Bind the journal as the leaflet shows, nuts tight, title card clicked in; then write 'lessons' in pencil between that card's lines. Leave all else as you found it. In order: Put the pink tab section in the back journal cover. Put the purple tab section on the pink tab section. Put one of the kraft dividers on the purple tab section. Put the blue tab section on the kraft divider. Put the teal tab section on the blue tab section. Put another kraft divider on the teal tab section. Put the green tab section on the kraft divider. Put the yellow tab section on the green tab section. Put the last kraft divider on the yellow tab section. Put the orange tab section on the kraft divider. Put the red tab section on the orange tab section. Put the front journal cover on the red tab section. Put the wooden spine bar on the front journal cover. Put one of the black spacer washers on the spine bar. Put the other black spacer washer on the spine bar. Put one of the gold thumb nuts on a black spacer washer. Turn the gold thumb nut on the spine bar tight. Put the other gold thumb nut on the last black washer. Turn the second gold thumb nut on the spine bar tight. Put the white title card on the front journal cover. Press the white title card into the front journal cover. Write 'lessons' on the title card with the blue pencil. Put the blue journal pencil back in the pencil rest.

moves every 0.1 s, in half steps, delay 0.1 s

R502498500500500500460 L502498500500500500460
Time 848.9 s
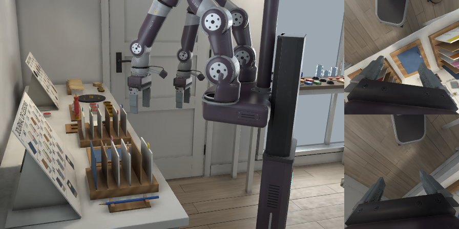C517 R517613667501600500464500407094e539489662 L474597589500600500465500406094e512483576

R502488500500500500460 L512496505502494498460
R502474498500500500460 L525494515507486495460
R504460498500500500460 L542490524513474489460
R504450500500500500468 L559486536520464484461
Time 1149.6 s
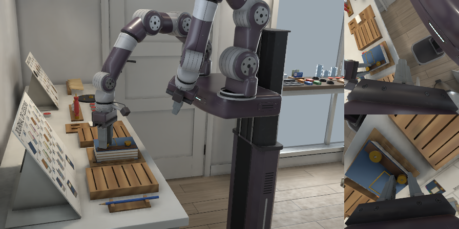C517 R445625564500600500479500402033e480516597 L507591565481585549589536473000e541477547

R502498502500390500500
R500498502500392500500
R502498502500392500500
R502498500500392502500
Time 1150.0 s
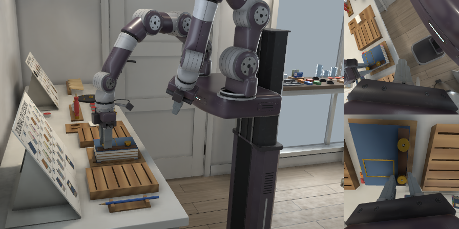C517 R445625564500600500557500418033e479516597 L507591565481585549589536473000e541477547

R502498500500390502500
R502498502502392502500
R500498502502390502500
R502498502500390500500
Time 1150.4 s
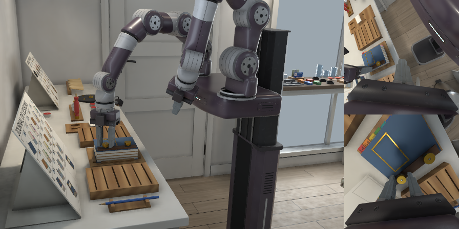C517 R445625564500600500599500484033e480516597 L507591565481585549589536473000e541477547

R502498502500390500500
R502498502500392502500
R502498502500392502500
R502498502500392500500
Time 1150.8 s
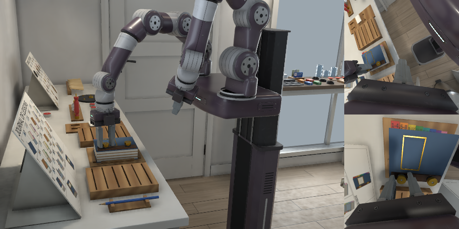C517 R445625564500600500579500561033e480516597 L507591565481585549589536473000e541477547

R500498502500392500500
R500500502500392502500
R502500502500390502500
R502498502500390502500
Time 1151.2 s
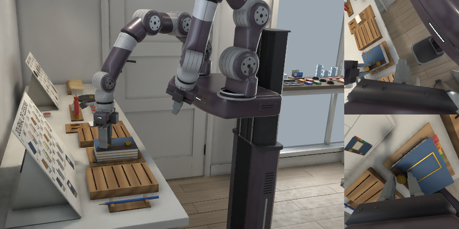C517 R445625564500600500511500599033e479516597 L507591565481585549589536473000e541477547

R502498500500420500500
R502498500500464500500
hold
hold
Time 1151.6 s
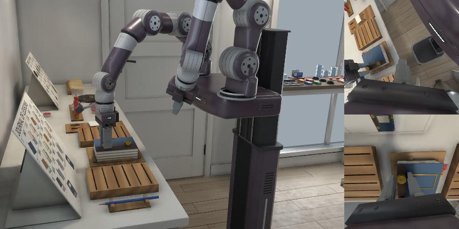C517 R445625564500600500455500590033e479517597 L507591565481585549589536473000e541477547

R502498502500500500474
hold
hold
hold
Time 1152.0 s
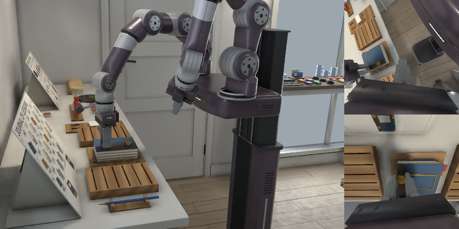C517 R445625563500600500455500589022e480516597 L507591565481585549589536473000e541477547

R502498502500510500500
R502498502500550500500
R502498502500590500500
R502498502500606500500
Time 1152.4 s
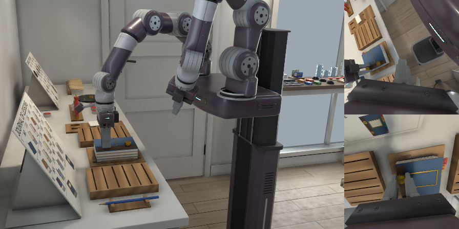C517 R445625563500600500478500598022e480516597 L507591565481585549589536473000e541477547

R502498502500610500500
R502498502500608500500
R502498502498608500500
R502498504498610500500
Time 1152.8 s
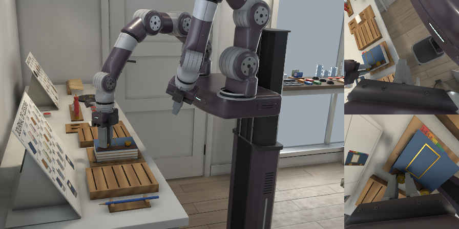C517 R445625563499600500556500583022e480516597 L507591565481585549589536473000e541477548

R502498504498608498500
R502498504500610498500
R502498504500608498500
R502498504500608498500
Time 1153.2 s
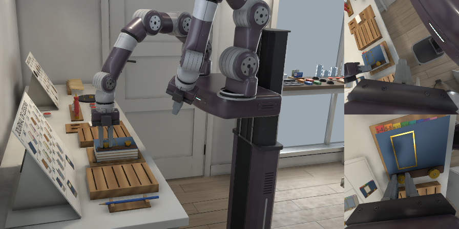C517 R445625563499600500599501516021e480516597 L507591565481585549589536473000e541477547

R502498504500602498500
R502498502500578500500
R502498502500552500500
R502498502500538500500
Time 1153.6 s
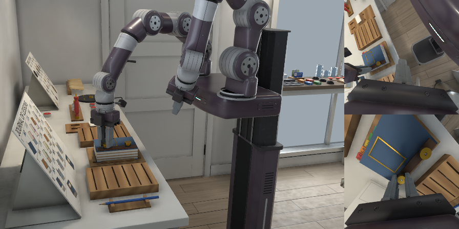C517 R445625563500600500589500454021e480516597 L507591565481585549589536473000e541477548

R502498504500536500500
R502498504500536500500
R502498504500536500500
R502498504498536500500
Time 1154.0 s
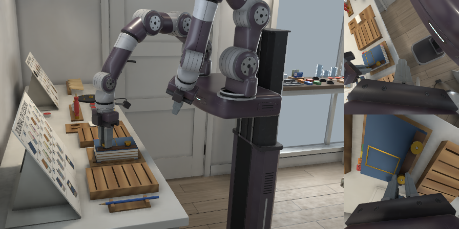C517 R445625563499600500573501432021e480516597 L507591565481585549589536473000e541477548

R502498502498536500500
R502498502500536498500
R502498502500536498500
R502498502500536500500
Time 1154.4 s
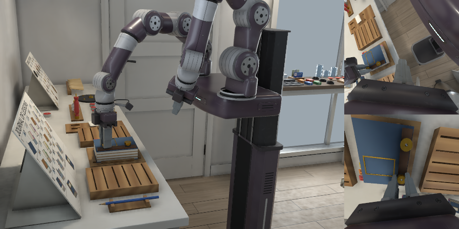C517 R445625563500600500552500415021e480517597 L507591565481585549589536473000e541477548

R502498502498536500500
R502498502498536500500
R502498502500536500500
R502498502500536500500
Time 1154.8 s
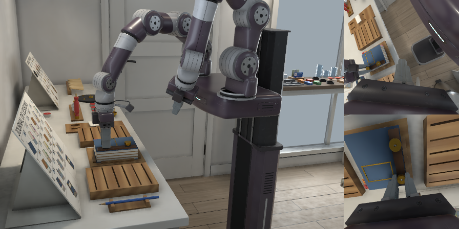C517 R445625563500600500527500404021e480516597 L507591565481585549589536473000e541477548

R502498502498536500500
R502498502498536500500
R502498502500536500500
R502498502500536500500
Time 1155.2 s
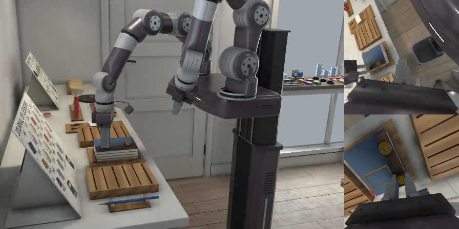C517 R445625563499600500501500400021e480516597 L507591565481585549589536473000e541477548

R502498502498538500500
R502498502498538500500
R502498502498536500500
R502498502498536500500
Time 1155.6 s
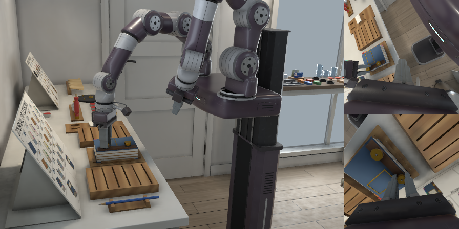C517 R445625563499600500473500404021e480516597 L507591565481585549589536473000e541477548

R502498502498536500500
R502498502498536500500
R502498502498536500500
R502498502498536500500
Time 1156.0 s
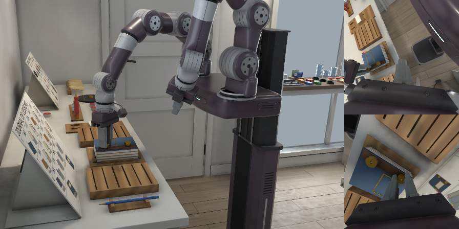C517 R445625563499600500449500414021e480516597 L507591565481585549589536473000e541477548

R502498502498536500500
R502498502498538500500
R502498502498544500500
R502498502498568500500
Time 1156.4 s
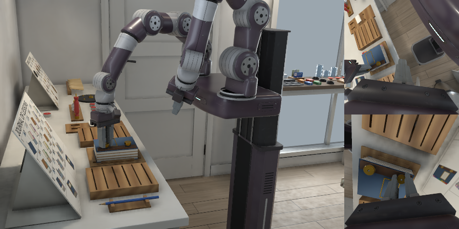C517 R445625563499600500427500431021e480516597 L507591565481585549589536473000e541477548

R502498502498588500500
R502498502500496500500
hold
hold
